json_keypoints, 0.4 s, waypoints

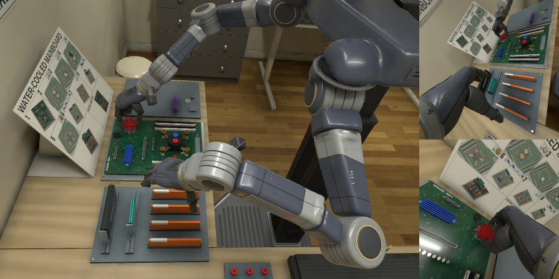R 568 -75 47, 0 -1 -100, 100 -1 0, 21, tips 15 21 124, 14 69 125, 6 45 63, -10 43 56, -22 42 50. L 413 310 191, 0 0 -100, -71 70 0, 96, tips 15 12 123, 21 -106 124, 4 -106 125, -13 -107 122, -28 -104 102. Base. Camera 424 746 825, -12 -69 -72, -99 6 10
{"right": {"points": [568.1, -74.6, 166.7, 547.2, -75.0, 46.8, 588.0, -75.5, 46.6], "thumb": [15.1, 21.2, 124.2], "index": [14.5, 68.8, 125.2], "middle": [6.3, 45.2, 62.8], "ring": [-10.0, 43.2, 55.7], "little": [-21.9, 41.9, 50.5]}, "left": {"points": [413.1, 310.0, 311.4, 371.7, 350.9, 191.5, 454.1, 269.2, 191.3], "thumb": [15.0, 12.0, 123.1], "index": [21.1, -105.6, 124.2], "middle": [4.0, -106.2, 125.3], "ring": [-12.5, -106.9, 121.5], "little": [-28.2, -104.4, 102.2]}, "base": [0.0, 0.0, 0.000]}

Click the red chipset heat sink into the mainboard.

{"right": {"points": [567.4, -74.9, 160.7, 554.7, -75.1, 40.7, 580.5, -75.4, 40.7], "thumb": [16.1, 36.0, 120.7], "index": [16.7, 54.2, 121.2], "middle": [6.3, 44.5, 62.7], "ring": [-10.2, 43.5, 55.5], "little": [-21.5, 41.9, 50.4]}, "left": {"points": [412.9, 309.4, 311.7, 371.5, 350.2, 191.8, 453.9, 268.6, 191.6]}, "base": [0.1, -0.1, 0.000]}
